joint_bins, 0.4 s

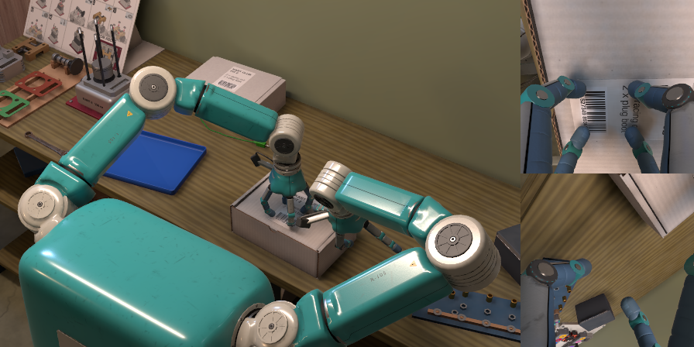R joints 124 75 -95 135 91 -74 89, 413 -215 192, 46 -3 -88, 88 -7 47, 44, tips 0 -29 123, 96 0 109, 0 29 123, -96 0 109. L joints 122 23 -106 78 126 -67 -73, 473 -13 98, 1 -1 -100, 76 65 0, 55, tips 0 34 123, 35 0 123, 0 -34 123, -35 0 123. Torso joints 328. Base. Camera -624 -695 1296, 63 43 -64, 56 -83 -1

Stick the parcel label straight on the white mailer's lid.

128 128 128 128 128 128 128 89 128 128 128 128 128 128 128 128 128 128 128 128 138 150 128 138 137 116 117 111 128 128 128 128 128 128 128 128 128 128 128 128 128 128 128 128
